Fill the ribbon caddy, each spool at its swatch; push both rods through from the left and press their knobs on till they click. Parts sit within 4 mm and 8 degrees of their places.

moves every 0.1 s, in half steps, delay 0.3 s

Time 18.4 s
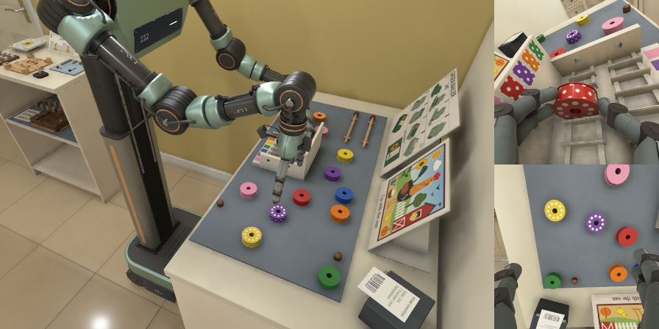C540 R528637396500600500540500592126t500425646i512574647m488574647e458606424 L548679485485544412419546537047t500532645i512471645m488466646e485622555

L497498501t500498500i500501500m500503500
Lt500501500i500499500m500499500
Lt500502500i500497500m500497500
Lt500502500i500497500m500497500
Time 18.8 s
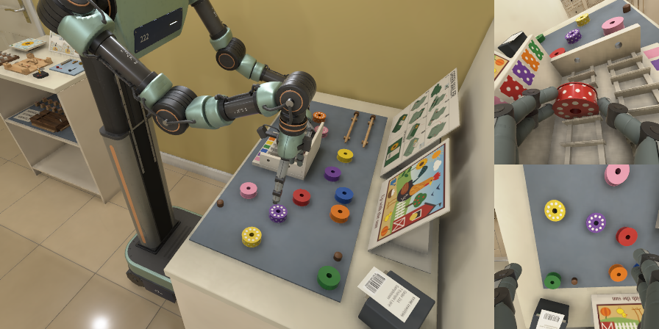C540 R528637396500600500540500592126t500425646i512574647m488574647e458606424 L548679485485545412419546537048t500533645i512471645m488466646e485623555

hold
R497496501499500497500t500504500i500496500m500496500 L497496501i500497500m500499500
R497490501495500490500t500512500i500488500m500488500 L496484502t500501500i500497501m500501500
R496486500489502479500 L493472503t500501500i500497501
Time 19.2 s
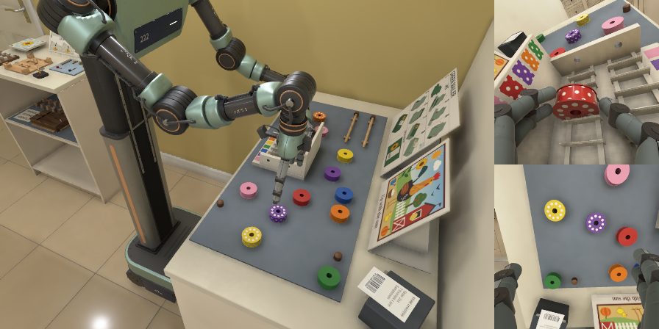C540 R528637396500600500540500592126t500425646i512574647m488574647e458606424 L548679485485545412419546537053t500535645i512468645m488463647e485623555

R488494497483504466500t500510499i500489499m500489499 L492460502
R480508495478506456500t500507499i500490499m500490499 L489456503t500501500
R473526495477506450500t500506500i500489500m500489500 L489462503
R466540493476506447500t500506500i500488500m500488500 L492470502
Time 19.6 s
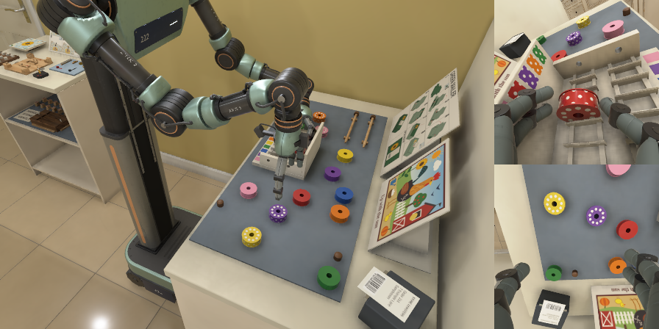C540 R529636396510599495541501591109t500436646i512562647m488562647e456608426 L548676486485545412419546537055t500536645i512465646m488464647e484623556

R459556494476508447500t500506500i500487500m500487500 L496482500
R454564495480510452500t500508500i500490500m500490500
R448570496487512464500t500508500i500495500m500495500
R448572493492512479500t500509500i500497500m500497500
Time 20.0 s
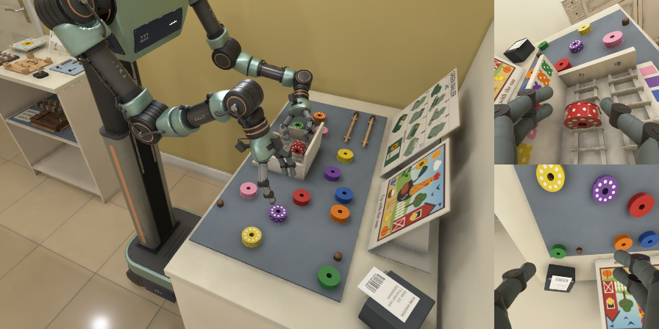C540 R523643394547585475546500589086t500445645i512547647m488547647e430626440 L546669486485545412419546537056t500537645i512465646m488464647e481624560

R448578493500512496500t500509500
R448586493507512511500t500503500i500493500m500493500
R455584493511510521500t500499500i500499500m500499500
R464576494511508524500t500504500i500498500m500498500
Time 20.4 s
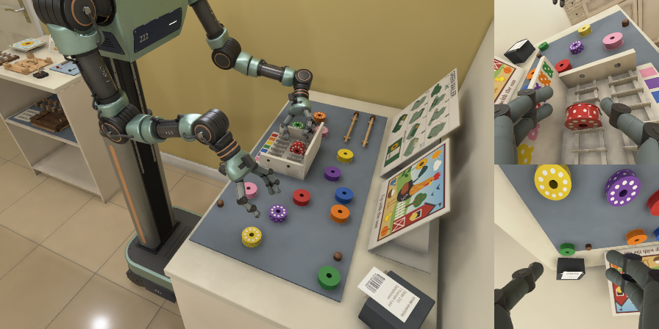C540 R512658393557575466553497585070t500455645i512542646m488542646e408630446 L547668486485545412419546537056t500537645i512465646m488464647e481624560

R479556496510506518500t500502500i500502500m500502500
R489538498506504513500i500502500m500502500
R494520501
R496506502501500503500
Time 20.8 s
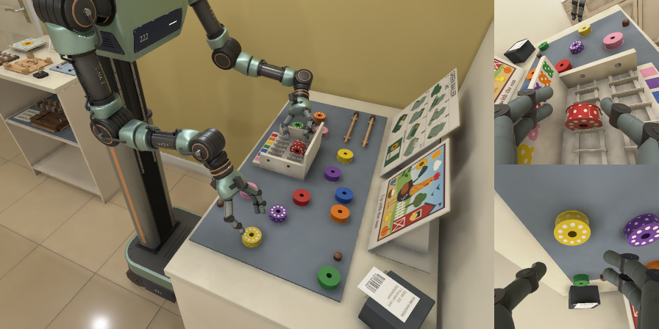C540 R505674392544584469559499581064t500458646i512539646m488539646e406631443 L547668486485545412419546537056t500537645i512465646m488464647e481624560

hold
hold
hold
hold
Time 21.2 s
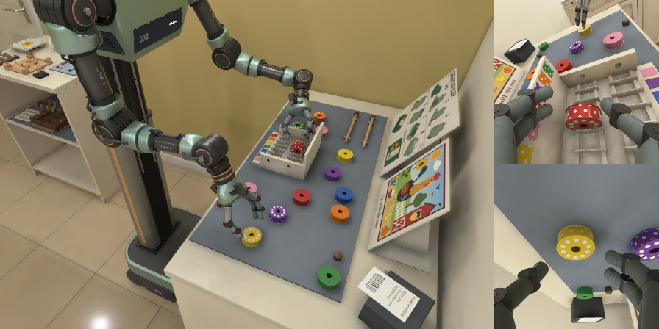C540 R504677392541586470559500581066t500458646i512541646m488541646e407631442 L547668486485545412419546537056t500537645i512465646m488464647e481624560

hold
R498496499
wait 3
R497518501
R497536501502500501500t500501500i500499500m500499500
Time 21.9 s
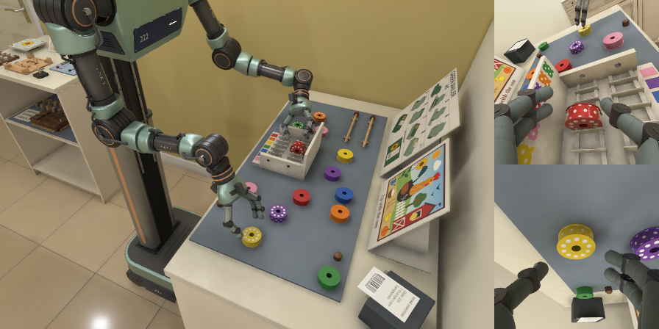C540 R504677392541586470559500581066t500458646i512541646m488541646e407631442 L547668486485545412419546537056t500537645i512465646m488464647e481624560

R497544501
R500536500
R499530502t500504500i500497500m500497500
R497522501t500503500i500497500m500497500
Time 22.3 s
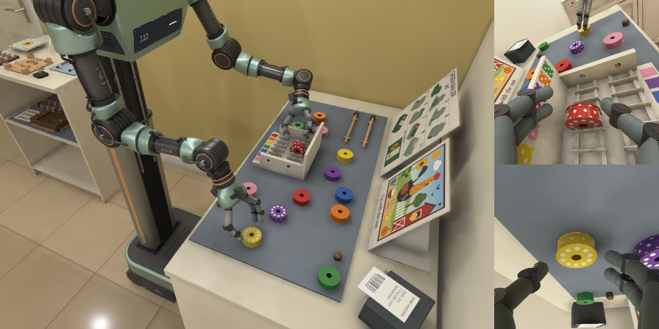C540 R504683392541586470559500581065t500458646i512540646m488540646e408631441 L547668486485545412419546537056t500537645i512465646m488464647e481624560

R497512501t500511500i500489500m500489500
Rt500512500i500488500m500488500
Rt500504500i500496500m500498500
Rt500506498i500495499m500495499
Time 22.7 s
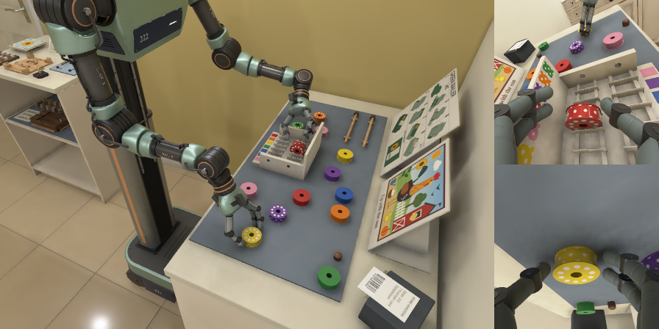C540 R505687392541586470559499581058t500462646i512538646m488536647e408631441 L547668486485545412419546537056t500537645i512465646m488464647e481624560

Rt500509497i500495499m500491498
R496502500 L497494501
R494484499501502503500t500510498i500492500m500487498 L492478502498492499500
R491464499503504502500 L482462503498484496500
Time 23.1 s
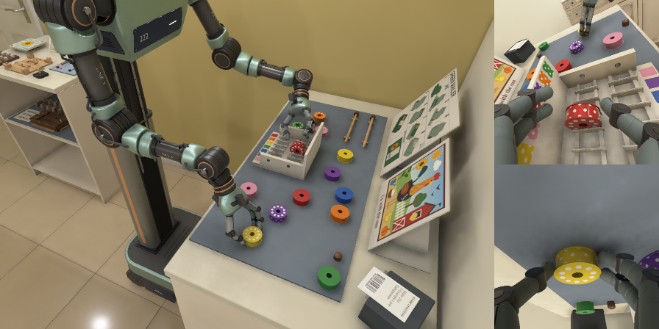C540 R505688392541586471559499581049t500467645i512533646m488535647e408631441 L547669486485545412419546537056t500537645i512465646m488464647e481624560

R485442498513510498500t500510498i500495499 L455460505496472495500
R469436500523516498500i500496499 L433466505493464493500
R451432495534524495500 L420474507491460492500
R435438495540530497500 L426480506491462492500
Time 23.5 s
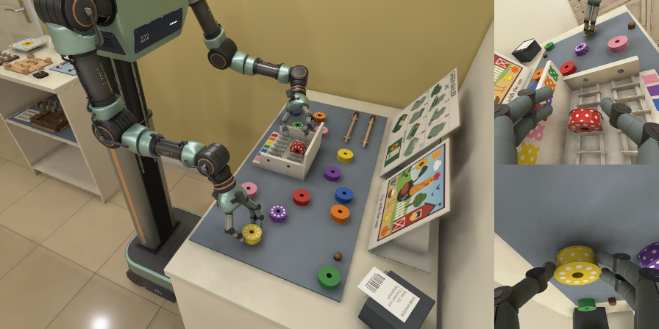C540 R504683392540587472561498579047t500468645i512530646m488534647e408631441 L545664486493544411417547530056t500537645i512465646m488464647e476625563

R427446492543532496500 L441486504493470493500
R427452492543530496500 L461488502495480497500
R430458494540526497500 L480492502497490498500
R440464498533522497500
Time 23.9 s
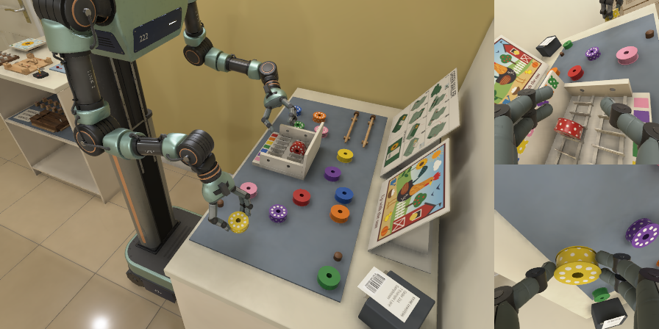C540 R492669392539591488575476561047t500468645i512530646m488534647e396629426 L529659488521538410415553503056t500537645i512465646m488464647e446626575

R455470500524518499500 L499500502
R468478502517512499500
R485488502510506499500
hold
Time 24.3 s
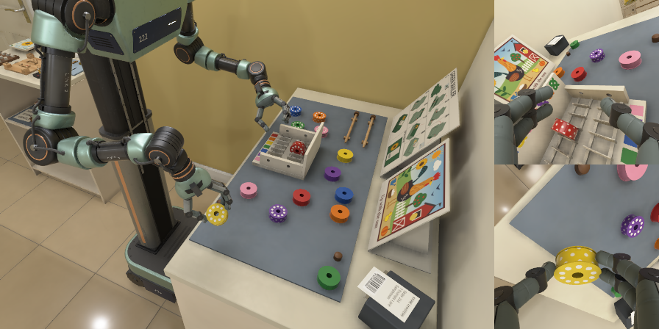C540 R479661391540591503583462540047t500468645i512530646m488534647e379619405 L527658488526537411416554498056t500537645i512465646m488464647e442626576

hold
hold
hold
hold
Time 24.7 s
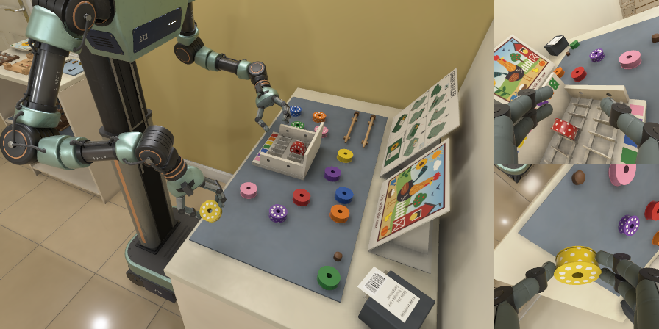C540 R478660392541591506584460536047t500468645i512530646m488534647e376615401 L527658488526537411416554498056t500537645i512465646m488464647e442626576

L497500501
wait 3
B501501503
B502506512
B504512525
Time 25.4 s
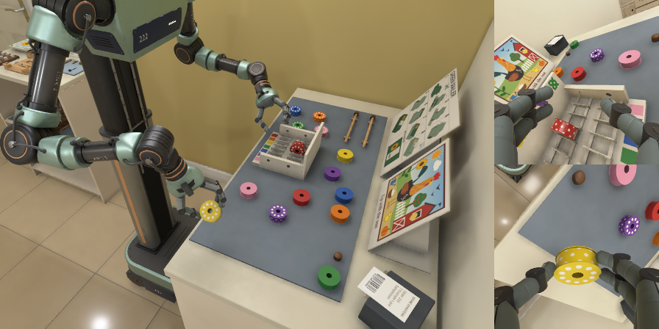C540 R478660391541591506584460536047t500468645i512530646m488534647e376615401 L527658488526537411416554498056t500537645i512465646m488464647e442626576

L501500506 B506519539
B508525551
B509530561
B509534569
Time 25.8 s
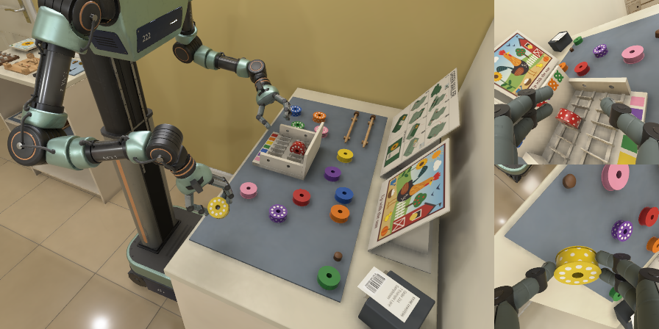C540 R487660399541591509581459542047t500468645i512530646m488534647e386615403 L530658498532537413416554493056t500537645i512465646m488464647e440626581

B510536575
B510539579
B511538579
B510537577
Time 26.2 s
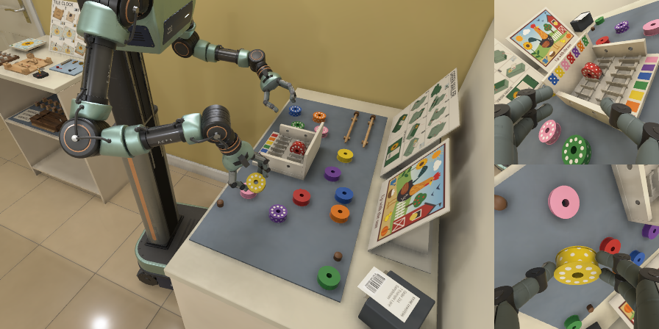C540 R515660427538591517572460557047t500468645i512530646m488534647e414615411 L538658533548537420419554477056t500537645i512465646m488464647e433626597

B510535573
B509532566
B508527557
B506521545
